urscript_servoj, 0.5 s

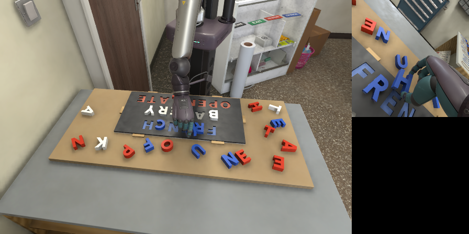R joints -30 52 -10 99 -60 -16 54, 554 252 77, 0 0 -100, 81 59 0, 29, tips 15 16 124, 15 76 125, 7 45 62, -10 42 56, -22 41 51. Torso joints 777. Base. Camera 1029 491 682, -60 -36 -71, -50 86 -2
servoj([-0.5308, 0.9053, -0.1755, 1.7360, -1.0391, -0.2776, 0.9395])
rq_move(178)
set_thumb([0.015, 0.016, 0.124])
set_index([0.015, 0.076, 0.125])
set_middle([0.007, 0.045, 0.062])
set_ring([-0.010, 0.042, 0.056])
set_little([-0.022, 0.041, 0.051])
set_torso([0.777])
set_base([0.000, 0.000, 0.0000])

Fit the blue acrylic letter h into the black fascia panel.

servoj([-0.3515, 0.8943, -0.2884, 1.8185, -1.0384, -0.4030, 0.9229])
rq_move(217)
set_thumb([0.016, 0.031, 0.122])
set_index([0.017, 0.062, 0.123])
set_middle([0.007, 0.044, 0.063])
set_ring([-0.010, 0.042, 0.057])
set_little([-0.021, 0.041, 0.051])
